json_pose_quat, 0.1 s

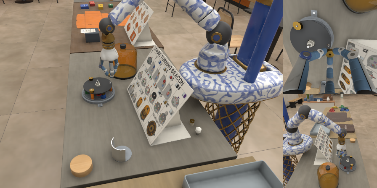R 553 -121 125, -1 1 -100, -91 41 1, 18, tips 0 -17 146, 15 9 146, -15 9 147. Base. Camera 635 848 722, -20 -77 -60, -97 23 4
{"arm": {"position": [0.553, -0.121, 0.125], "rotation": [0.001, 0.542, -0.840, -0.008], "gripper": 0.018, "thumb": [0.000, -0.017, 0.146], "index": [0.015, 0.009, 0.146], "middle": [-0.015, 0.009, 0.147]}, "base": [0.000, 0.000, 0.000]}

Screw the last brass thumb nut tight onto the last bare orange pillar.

{"arm": {"position": [0.556, -0.122, 0.127], "rotation": [-0.004, 0.660, -0.751, -0.010], "gripper": 0.003, "thumb": [0.000, -0.010, 0.144], "index": [0.006, 0.005, 0.142], "middle": [-0.005, 0.003, 0.142]}}
